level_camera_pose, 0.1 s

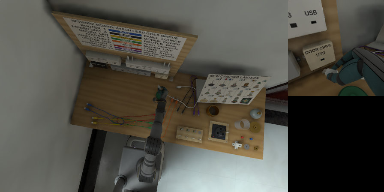R 138 1265 309, -40 58 71, 85 -6 53, 3, tips 14 28 105, 13 51 105, 5 37 55. Base. Camera 1356, 1 98 19, 100 -1 0
R535816327460558571585494553003t500500500i500500500m500500500 B500500500

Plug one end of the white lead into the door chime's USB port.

R537811333474551582593489536000t502519493i503482492m500501498
